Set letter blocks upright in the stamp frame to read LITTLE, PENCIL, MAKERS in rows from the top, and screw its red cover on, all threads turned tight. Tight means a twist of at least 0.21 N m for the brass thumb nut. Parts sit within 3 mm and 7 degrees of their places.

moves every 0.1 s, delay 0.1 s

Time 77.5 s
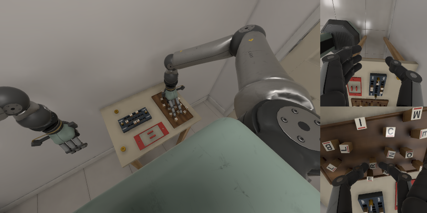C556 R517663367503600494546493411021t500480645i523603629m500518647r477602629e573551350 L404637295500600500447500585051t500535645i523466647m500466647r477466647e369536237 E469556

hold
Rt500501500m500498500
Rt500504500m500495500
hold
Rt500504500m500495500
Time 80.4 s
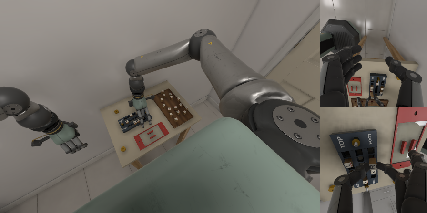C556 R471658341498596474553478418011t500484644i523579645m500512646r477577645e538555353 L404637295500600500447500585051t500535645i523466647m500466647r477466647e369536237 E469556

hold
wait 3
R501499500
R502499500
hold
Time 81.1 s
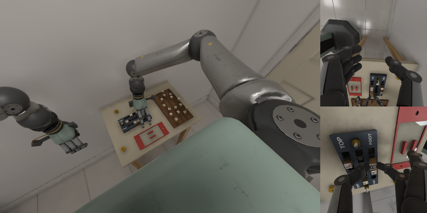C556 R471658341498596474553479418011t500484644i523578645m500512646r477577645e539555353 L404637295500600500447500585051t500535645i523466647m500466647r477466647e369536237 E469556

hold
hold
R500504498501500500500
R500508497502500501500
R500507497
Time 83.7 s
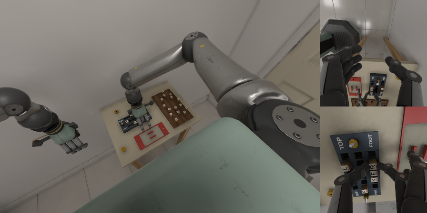C555 R471664339503600497552496415011t500484644i523578645m500513646r477577645e532556352 L404637295500600500447500585051t500535645i523466647m500466647r477466647e369537237 E469556

Rt500499500
Rt500499500m500501500
Rt500497500m500502500
hold
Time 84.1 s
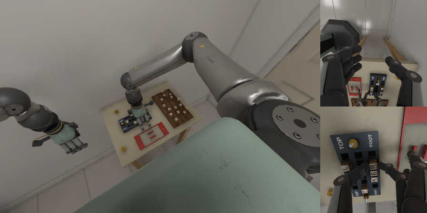C555 R471664339503600497552496415015t500482644i523578645m500515646r477577645e532556352 L404637295500600500447500585051t500535645i523466647m500466647r477466647e369537237 E469556

Ri500503499m500502500r500503499
Ri500514492m500502500r500513493
R501498499i500514492m500502500r500517491
R501489499i500514492r500518488
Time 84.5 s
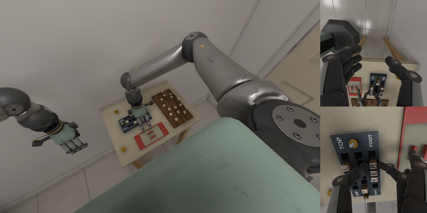C555 R471664339503600497552496415019t500480644i523580645m500517646r477579645e532556352 L404637295500600500447500585051t500535645i523466647m500466647r477466647e369537237 E469556

R502480501500501500500i500513491r500512491
R506477510500507500500i500510492r500505496
R514480521500514500500i500507494r500503498
R523487537500523501500r500504497
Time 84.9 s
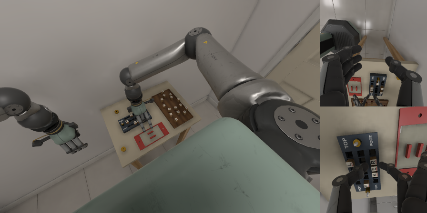C555 R472658340503600497548496413021t500480644i523599632m500518646r477596635e535553353 L404638295500600500447500585051t500535645i523466647m500466647r477466647e369537237 E469556

R531496549500531501500i500504496r500504496
R534500554500535500500r500504496
R535500556500536500500r500504496e527502500
R534499555500536500500i500503498r500504496e521500499
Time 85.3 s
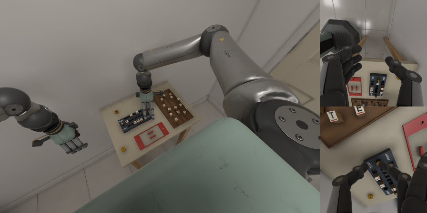C556 R483655360501600496507496400021t500480644i523600632m500518647r477599633e549552354 L404637295500600500447500585051t500535645i523466647m500466647r477466647e369537237 E469556

R534499554500535500500
R534499554499535500500i500503497
R533501551499534500500
R524504539500525500500i500501499
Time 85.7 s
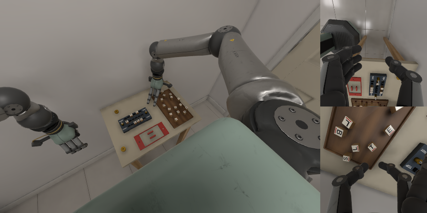C556 R496655382499600495461495408021t500480644i523602630m500518646r477599633e557553353 L404637295500600500447500585051t500535645i523466647m500466647r477466647e369536237 E469556

R515509523500515500500r500504496
R506508509500507500500
R501505501
R499501498501500500500r500504496
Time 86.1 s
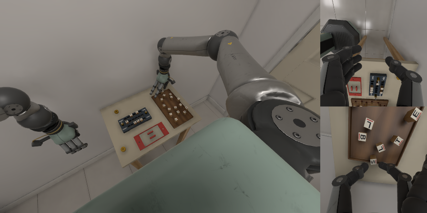C556 R505658397497600494432494427021t500480644i523603629m500518646r477598633e556556353 L404637295500600500447500585051t500535645i523466647m500466647r477466647e369536237 E469556

R500500498
hold
hold
Rr500504496
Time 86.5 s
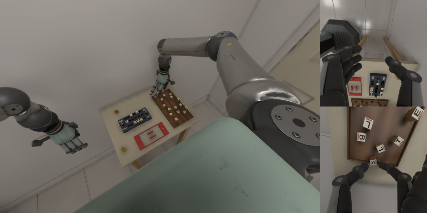C556 R505658397497600495432494427021t500480644i523603629m500518646r477598633e556556353 L404637295500600500447500585051t500535645i523466647m500466647r477466647e369536237 E469556

hold
hold
R499498498r500506494
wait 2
Rr500504496
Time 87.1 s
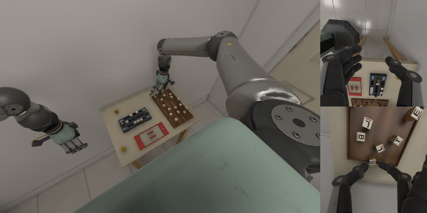C556 R505658397497600495432494427021t500480644i523603629m500518646r477599632e556556353 L404637295500600500447500585051t500535645i523466647m500466647r477466647e369536237 E469556

hold
R501503499
R501509499
R500511499
R500509499r500504496
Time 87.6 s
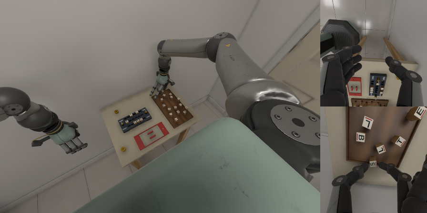C556 R505661397497600495432494427021t500480644i523603629m500518646r477598633e556557353 L404637295500600500447500585051t500535645i523466647m500466647r477466647e369536237 E469556

R501505499
hold
Rr500504496
hold
R500499499
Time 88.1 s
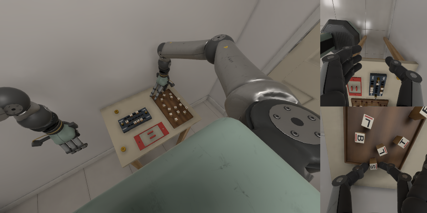C556 R505663397497600495432494427021t500480644i523603629m500518646r477598633e555559353 L404637295500600500447500585051t500535645i523466647m500466647r477466647e369536237 E469556

Rt500502500m500497500
Rt500504500m500495500
hold
Rt500504500m500495500
Rt500504500m500495500
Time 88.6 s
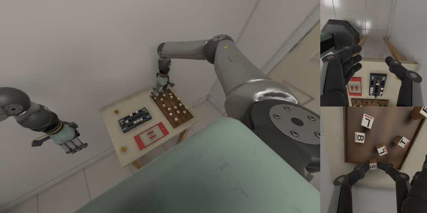C556 R505663397497600495432494427014t500483645i523603629m500514647r477598633e555559353 L404637295500600500447500585051t500535645i523466647m500466647r477466647e369536237 E469556

Rt500503499i500499501m500493497r500504497
Rt500507497i500494505m500487494r500501499
Rt500511495m500481491r500497502
R500495498i500494505m500483492r500494505
R500489498t500512495i500494505m500482492r500494505
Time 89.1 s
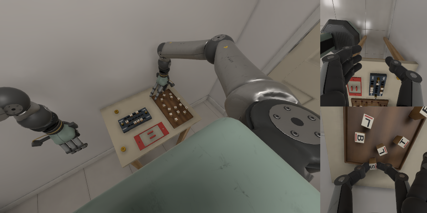C556 R505663397497600495432494427011t500484644i523599632m500512646r477598633e555559353 L404637295500600500447500585051t500535645i523466647m500466647r477466647e369536237 E469556

R501481499i500494505r500493505
R501474499i500493505
R497473494500496500500i500493504
R492479485499490500500i500496503r500495503
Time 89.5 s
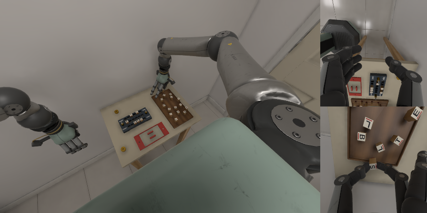C556 R505656397497600495432494427011t500484644i523592638m500512646r477590639e557556353 L404637295500600500447500585051t500535645i523466647m500466647r477466647e369536237 E469556

R486487473497482501500i500495503r500495503e496491502
R477494459496472502500e493492501
R472498450495466503500i500498501r500496502e489496502
R472499449495465503500i500498501e485497501
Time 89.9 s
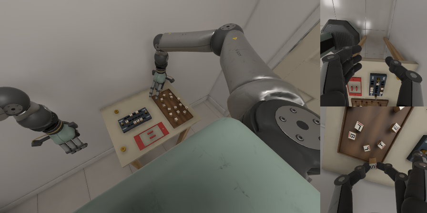C556 R500650388497600492449491414011t500484644i523586642m500512646r477586642e558551353 L404637295500600500447500585051t500535645i523466647m500466647r477466647e369536237 E469556

R472499449495465504500
R471499447494464505500i500498501r500497501
R472500448494465506500
R472499449495466507500i500498501r500497501
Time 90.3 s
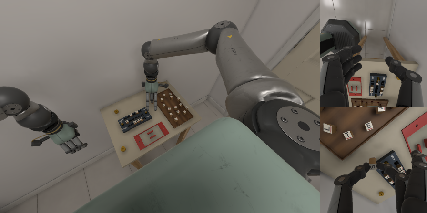C556 R487650363498598482507482402011t500484644i523584643m500512646r477582643e552549354 L404637295500600500447500585051t500535645i523466647m500466647r477466647e369536237 E469556

R477503456495471507500r500497501
R484511469496479505500
R492516484498489503500
R497516493
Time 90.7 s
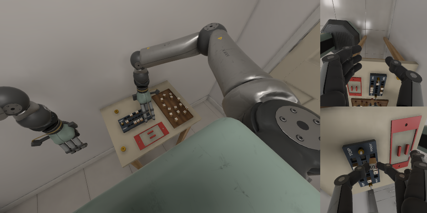C555 R477652345499597475549478416011t500484644i523582644m500512646r477578645e544551354 L404637295500600500447500585051t500535645i523466647m500466647r477466647e369536237 E469556

R501512499
R501507500
R501504499
hold
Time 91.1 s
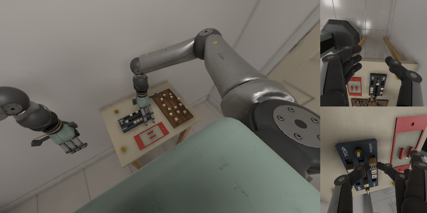C556 R476658343498597474552478417011t500484644i523582644m500512646r477578645e543555353 L404637295500600500447500585051t500535645i523466647m500466647r477466647e369536237 E469556

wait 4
R501499500
hold
hold
hold
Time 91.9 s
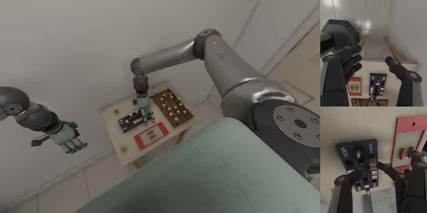C556 R476658344498597474552479417011t500484644i523582644m500512646r477578645e543555353 L404637295500600500447500585051t500535645i523466647m500466647r477466647e369536237 E469556

R500504498501500500500
R500508497
R500507497
R501503498
R501501500
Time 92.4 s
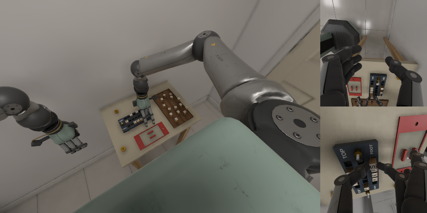C556 R476661343498597475552479417011t500484644i523582644m500512646r477578645e542556353 L404637295500600500447500585051t500535645i523466647m500466647r477466647e369536237 E469556

R502501501
R501500501
R501500500502500500500
R501500498508500499500e495495500
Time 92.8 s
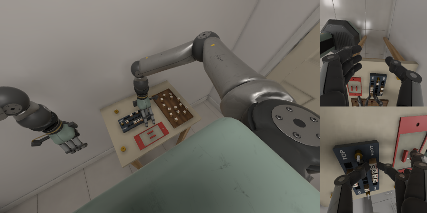C556 R476661344498597475552479417011t500484644i523582644m500512646r477578645e542557353 L404637295500600500447500585051t500535645i523466647m500466647r477466647e369536237 E469556

R500500495513500498500
R499500494514500498500
R499500495512500498500
R500500496507500498500
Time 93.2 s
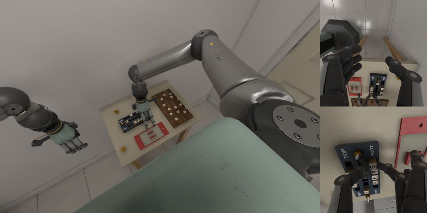C555 R476662343501599490552491415010t500484644i523582644m500512646r477578645e540555353 L404637295500600500447500585051t500535645i523466647m500466647r477466647e369536237 E469556

R501502498
R501504498
R500504498501500500500
hold
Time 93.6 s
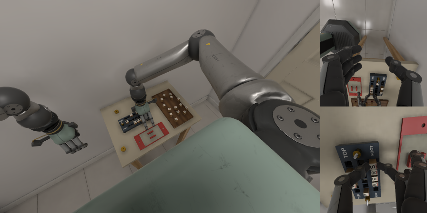C555 R476663342503600496552495415010t500484644i523582644m500512646r477578645e537555353 L404637295500600500447500585051t500535645i523466647m500466647r477466647e369536237 E469556

R500500499
hold
hold
Rt500509497i500499500m500486495
Rt500503499m500495498
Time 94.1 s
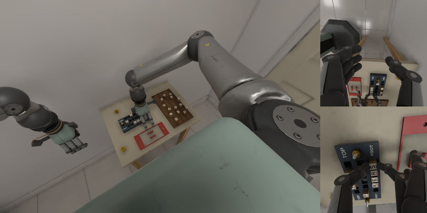C555 R475664342503600497552496414010t500484644i523582644m500512646r477578645e537556353 L404637295500600500447500585051t500535645i523466647m500466647r477466647e369536237 E469556

Rt500499500i500501500m500500499
Ri500501500m500501500
Rt500499500
Rt500499500m500501500
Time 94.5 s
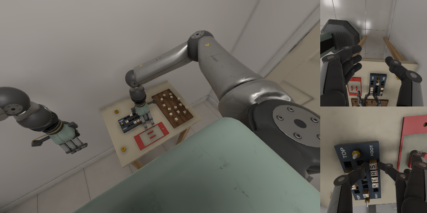C555 R475664342503600497552496414014t500483644i523582644m500514646r477578645e537556353 L404637295500600500447500585051t500535645i523466647m500466647r477466647e369536237 E469556

Rt500497500m500502500
hold
Ri500502498m500502500r500503499
Ri500510494m500502500r500512494
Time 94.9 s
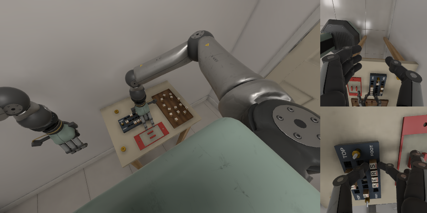C555 R475664342503600497552496414017t500481644i523582644m500516647r477578645e537556353 L404637295500600500447500585051t500535645i523466647m500466647r477466647e369536237 E469556

R501498499i500513492m500502500r500514492
R501490499i500513491r500514492
R502481500500499500500i500509493r500513491
R509477503500494500500i500508494r500510492
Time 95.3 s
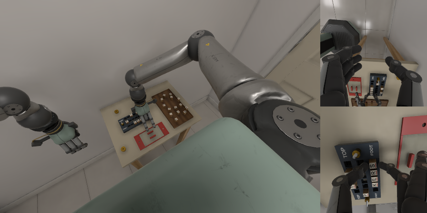C556 R476662342503600497552496414021t500480644i523594637m500518647r477592638e537555353 L404637295500600500447500585051t500535645i523466647m500466647r477466647e369536237 E469556

R520480506500487500500i500506495
R534487512500477500500
R546495516500469500500i500502498r500502498
R551500518500466499500r500505496e540488499
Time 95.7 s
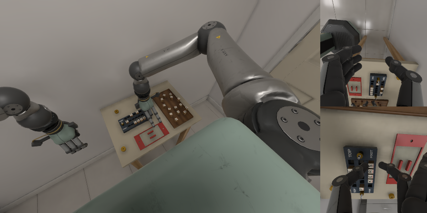C555 R484654345503600497568496426021t500480644i523601631m500518647r477598634e546549354 L404637295500600500447500585051t500535645i523466647m500466647r477466647e369536237 E469556

R551500518500466499500e538489496
R550499518500465499500e542492494
R549499517500466499500e542495492
R550499518500466499500r500502498e544501489
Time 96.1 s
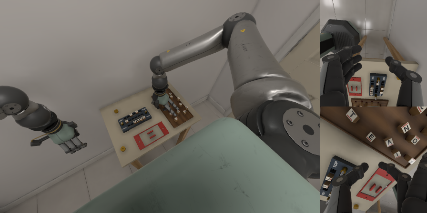C556 R505654353504600499595496470021t500480644i523601631m500518647r477601631e565543352 L404636295500600500447500585051t500535645i523466647m500466647r477466647e369536237 E469556

R548500516500467499500e541504487
R537505512500474499500e528504490
R521509507500484499500r500502498e514507495
R510508504500492499500e506511498
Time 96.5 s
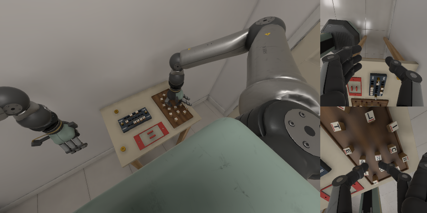C556 R524655360505600500599495515021t500480644i523601631m500518647r477601631e582545347 L403637295500600500447500585051t500535645i523466647m500466647r477466647e368536237 E469556

R502505500r500503497e501509500
R500502499
hold
hold
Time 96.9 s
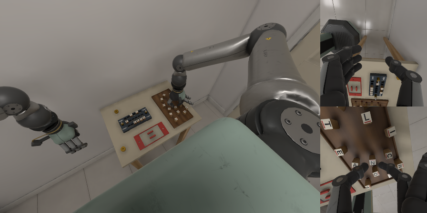C556 R527658361505600501597495522021t500480644i523601631m500518647r477601631e584548346 L403637295500600500447500585051t500535645i523466647m500466647r477466647e369536237 E469556

hold
hold
R499499499
R499499498
hold
